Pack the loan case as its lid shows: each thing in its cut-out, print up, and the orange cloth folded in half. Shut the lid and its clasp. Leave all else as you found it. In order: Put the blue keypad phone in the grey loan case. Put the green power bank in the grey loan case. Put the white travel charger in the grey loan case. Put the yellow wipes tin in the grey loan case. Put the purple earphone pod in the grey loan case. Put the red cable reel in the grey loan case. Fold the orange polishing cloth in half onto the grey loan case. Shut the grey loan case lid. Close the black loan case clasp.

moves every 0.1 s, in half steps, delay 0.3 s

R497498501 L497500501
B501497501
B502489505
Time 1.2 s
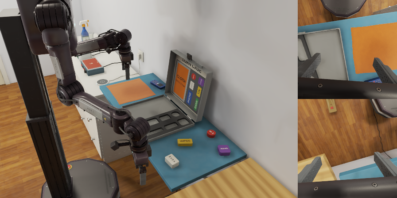C533 R492697418500600500476500597110e420639473 L470668567500600500476500597110e384639579

L499498502 B504479510
B506469515
B508460519
B509453522
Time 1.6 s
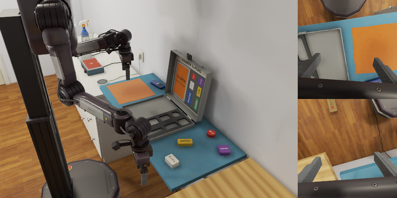C533 R494697417500600500475500597110e421639471 L471668566500600500475500597110e385639577

B511449524
B511448525
R498498503 B511448525
B510450524
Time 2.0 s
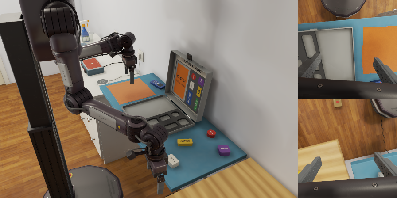C533 R510697406500600500469500595110e432639458 L477668553500600500469500595110e390639561

B509455522
B508461519
B506470514
B504479510
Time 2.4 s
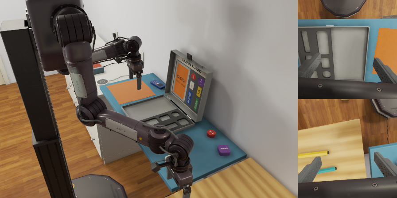C533 R529697395500600500462500592110e448639441 L485668539500600500462500593110e398639540

B502490505
hold
hold
hold
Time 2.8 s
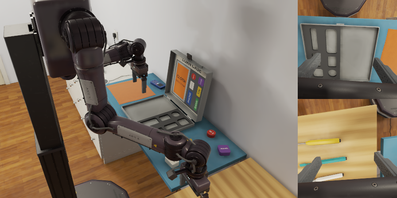C533 R540698390500600500458500591110e457639431 L490668532500600500458500591110e403639528

hold
hold
hold
hold
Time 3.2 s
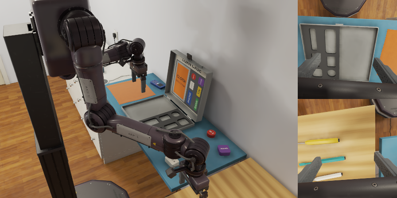C533 R539697391500600500458500591110e458639431 L489668533500600500458500591110e403639528

hold
hold
hold
R503496499
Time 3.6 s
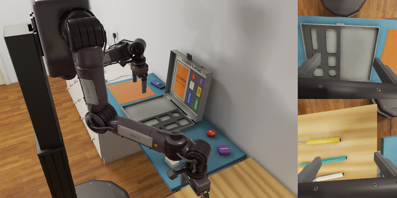C533 R539697390500600500458500591110e458639430 L490668532500600500458500591110e403639528

R522484500496494495500
R548464504490486490500
R576442509485478487500
R598424519481470482500
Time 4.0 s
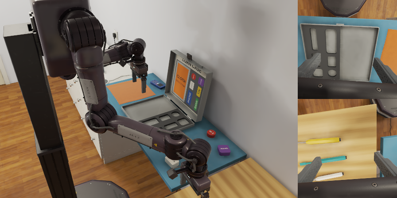C533 R540697390500600500458500591110e459639430 L490668532500600500458500591110e403639528

R615406531474462477500
R618394544470456477500
R608390558467452477500e556474439
R596394569464450478500e559468436
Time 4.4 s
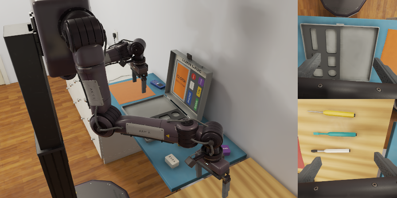C533 R559683393513598488442517580110e464638424 L490668532500600500458500591110e403639528

R579400576463446479500e557460435
R554420573463448484500e552456439
R530442566464452489500e547454442
R511462554465456495500e541454448
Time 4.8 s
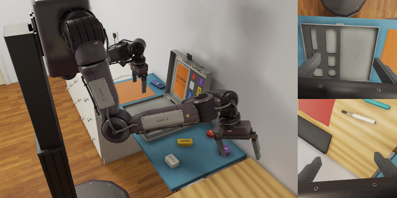C533 R583660406537589472423546545110e475632411 L490668532500600500458500591110e403639528

R499478536467462499500e533454455
R491492520472470502500e526458462
R488498511476478503500e520464470
R488500504483484503500e516472480
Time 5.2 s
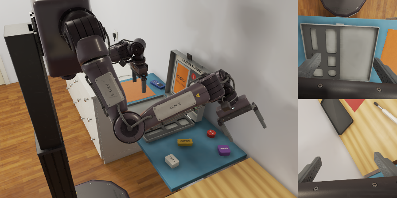C533 R589649420553576464418558501110e485622398 L490668532500600500458500591110e403639528

R488500499491490503500e511484488
R493498500496496502500e505494496
Re504498501
R496498502500500500500
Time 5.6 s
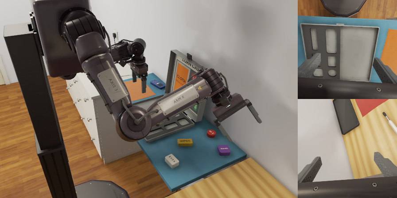C533 R587649421558571460419554479110e489615391 L490668532500600500458500591110e403638528

hold
hold
hold
hold
R494496501
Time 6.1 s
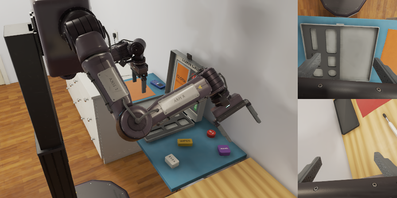C533 R587649421558571460419554478110e490614390 L490668532500600500458500591110e403638528

hold
R494496501
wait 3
R500492507501498498500
R506484523503494495500
R513472545506488492500
R518460566510482490500e529480503
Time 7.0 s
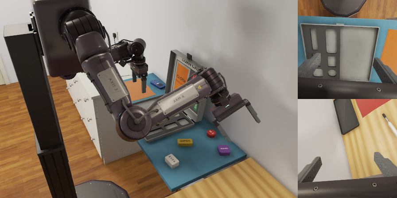C533 R587649421558571460419554478110e489614390 L490668532500600500458500591110e403638528

R517448582512478489500e539474503
R513440594515472489500e539464500
R506438601517468490500e539456496
R494438600516468491500e541450494
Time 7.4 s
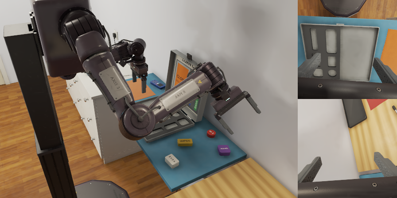C533 R590643430565570469424559473110e493612390 L490668532500600500458500591110e403638528

R479440597515466496500e539444493
R468448589514466500500e534440489
R456458574511468505500e528438488
R447470556508472510500e522438486
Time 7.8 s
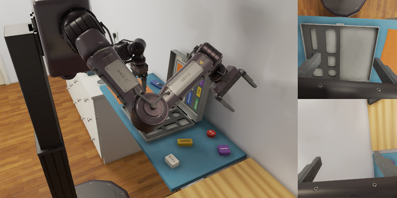C533 R592631452575566493436568465110e502603390 L490668532500600500458500591110e403639528

R440482539505478513500e516438484
R438492520503482517500e509440484
R438498506501486520500e503450485
R438504491499492523500e500456486
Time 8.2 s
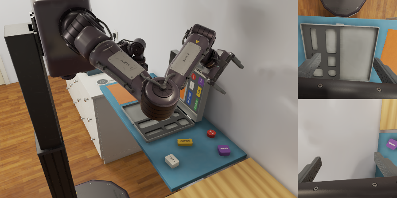C533 R585622467573567514443570457110e508589388 L490668532500600500458500591110e403639528

R441508484499496523500e496460485
R448508481498498520500e495464487
R456508479498500518500e493472485
R464506482498502513500e494482491
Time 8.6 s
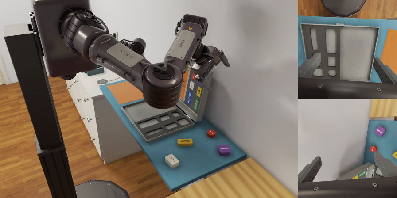C533 R570621470559578523438561451110e508577384 L490668532500600500458500591110e403638528

R471504485498502511500e496490495
R481502492500502507500e498494499
hold
R496498499499500502500
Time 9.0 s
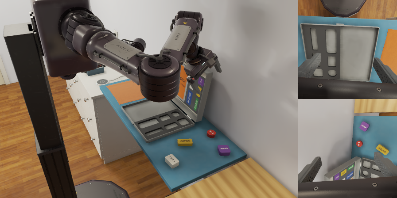C533 R560623465548585522430552451110e506571380 L490668532500600500458500591110e403639528

hold
hold
hold
L501498503501500498500
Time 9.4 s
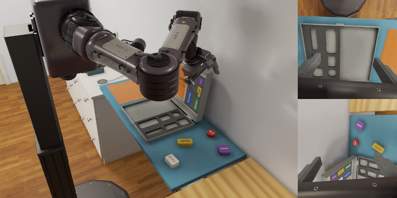C533 R558624464545587521428549451110e506570380 L490668532500600500458500591110e403639527

L510494507503504495500
L525488513508508488500
L541482518512514482500
L556474521516518477500
L570466526520524470500
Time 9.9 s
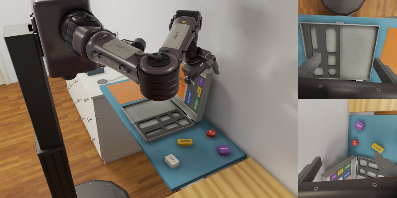C533 R558624464545587521428549451110e506570380 L491668532501600501459499591110e404639528

L580456526524528465500
L585448525527532465500
L586440523528538463500
L583436521529544464500
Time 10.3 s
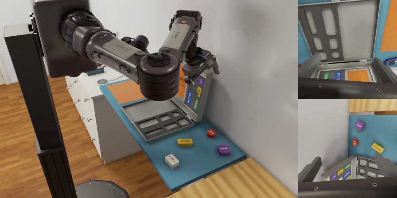C533 R558624464545587521428549451110e506570380 L504662537520597512472493596110e409639539

L577436519530546467500e545458589
L568440518531546473500e546446595
L554446520531548480500e539438599
L541454528530548484500e531430596
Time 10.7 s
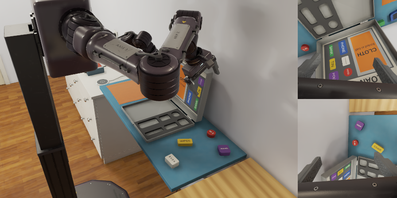C533 R558624464545587521428549451110e506570380 L523650542549584522496476597110e417635558

L526462540529546493500e523422594
L510472553529540500500e514416585
L495478567526534508500e504410578
L482484580523528513500e494408569
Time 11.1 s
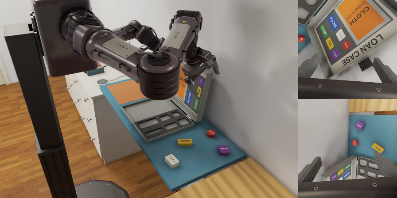C533 R558624464545587521428549451110e506569379 L536638547570569519524452585110e425622579

L470484589519520518500e488410560
L460484597515512520500e482416548
L450482597512506521500e477420537
L444482592509502523500e470432533
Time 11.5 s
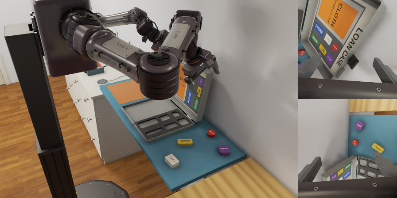C533 R558624464545587521428549451110e506569379 L537633561571569514547439564110e426602597

L443480587505498521500e469442525
L442480577504496519500e470450518
L445482566500494517500e475458512
L452484552500494514500e480468508
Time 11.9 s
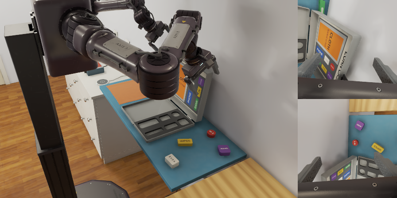C533 R558624464545587521428549451110e506569379 L526630582560578517560442555110e419584606

L461486539500494510500e485480504
L472490527500494507500e491486503
L481494514
hold
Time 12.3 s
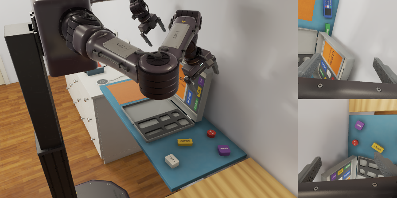C533 R558624464545587521428549451110e506569379 L515626597549585520565449556110e412574609

hold
hold
hold
hold
